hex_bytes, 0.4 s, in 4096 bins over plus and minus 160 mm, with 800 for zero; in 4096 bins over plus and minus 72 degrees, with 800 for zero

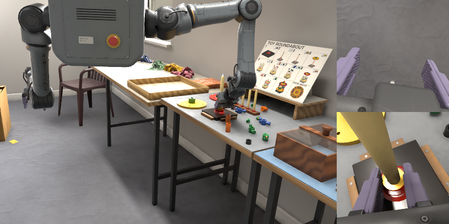R 280 446 1438, -18 64 75, 97 0 23, 31. L -734 546 1608, -13 97 20, 99 11 7, 94. Base. Camera 1300, 1 32 95, 100 -4 0

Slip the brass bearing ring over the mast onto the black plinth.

7FD8018038008008007F2800800800800800800000800800800
